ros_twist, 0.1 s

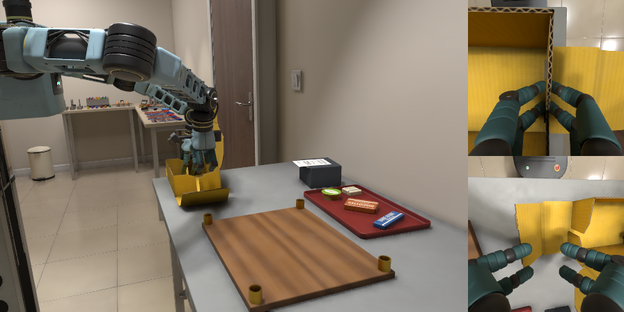R 487 -142 112, 1 21 -98, 6 98 21, 34, tips 19 -25 109, 19 26 110, -19 26 110, -19 -25 110. L 507 182 21, -19 1 -98, 5 100 0, 0, tips 19 8 130, 19 -5 130, -19 -5 130, -19 8 130. Base. Camera 236 -1130 401, 32 92 -24, 94 -34 -4

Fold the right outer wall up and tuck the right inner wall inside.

right_twist: {linear: {x: -0.004, y: -0.024, z: -0.121}, angular: {x: 0.67, y: -0.03, z: 0.01}}
right_gripper: {position: 0.026}
right_thumb: {thumb_x: 0.000, thumb_y: 0.013, thumb_z: 0.002}
right_index: {index_x: 0.000, index_y: -0.011, index_z: 0.000}
right_middle: {middle_x: 0.000, middle_y: -0.010, middle_z: 0.001}
right_ring: {ring_x: 0.000, ring_y: 0.011, ring_z: 0.001}
left_twist: {linear: {x: 0.000, y: 0.000, z: 0.000}, angular: {x: 0.00, y: 0.00, z: 0.00}}
left_gripper: {position: 0.000}
left_thumb: {thumb_x: 0.000, thumb_y: 0.000, thumb_z: 0.000}
left_index: {index_x: 0.000, index_y: 0.000, index_z: 0.000}
left_middle: {middle_x: 0.000, middle_y: 0.000, middle_z: 0.000}
left_ring: {ring_x: 0.000, ring_y: 0.000, ring_z: 0.000}
cmd_vel: {linear: {x: 0.000, y: 0.000}, angular: {z: 0.00}}
